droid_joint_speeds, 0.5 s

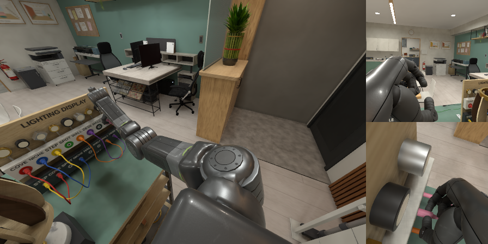R joints 66 9 6 46 -12 -92 92, 683 -352 167, 40 38 -84, -5 -90 -43, 0, tips 16 36 106, 18 56 108, 6 45 62, -10 44 56, -22 42 51. L joints 25 46 62 118 100 -97 28, 288 417 473, 51 -71 -48, -78 -13 -62, 10, tips 17 -29 107, 18 -64 108, 6 -43 74, -10 -40 66, -21 -39 60. Torso joints 372. Base. Head -61 38. Camera 33 -74 617, 38 -69 -61, -87 -49 0

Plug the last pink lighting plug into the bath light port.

[-0.04, 0.01, 0.01, 0.09, 0.02, -0.04, -0.06, 1.00, -0.005, -0.009, 0.010, -0.004, 0.008, 0.010, 0.000, 0.000, 0.000, 0.000, 0.000, 0.000, -0.001, 0.002, -0.002, 0.00, 0.00, 0.00, 0.00, 0.00, 0.00, 0.00, 0.90, 0.000, 0.000, 0.000, 0.000, 0.000, 0.000, 0.000, 0.000, 0.000, 0.000, 0.000, 0.000, 0.000, 0.000, 0.000, 0.000, 0.001, 0.000, 0.001, 0.00, 0.00]
